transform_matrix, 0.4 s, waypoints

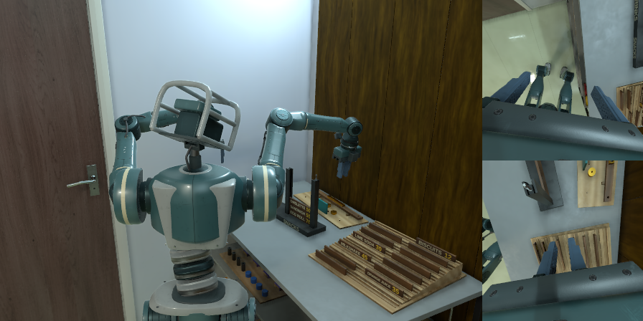R 398 -558 305, 15 9 -98, 52 -86 0, 21. L 416 -11 369, 0 0 -100, 0 -100 0, 110. Base. Camera -1221 -121 918, 95 -2 -32, -2 -100 -1
right matrix: 0.843 0.516 0.150 0.398 0.509 -0.856 0.089 -0.558 0.175 0.001 -0.985 0.305; gripper: 0.021
left matrix: 1.000 0.001 0.000 0.416 0.001 -1.000 -0.001 -0.011 0.000 0.001 -1.000 0.369; gripper: 0.110
base: 0.000 0.000 0.000

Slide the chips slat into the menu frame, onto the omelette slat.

right matrix: 0.848 0.509 0.151 0.294 0.501 -0.861 0.088 -0.654 0.175 0.001 -0.985 0.245
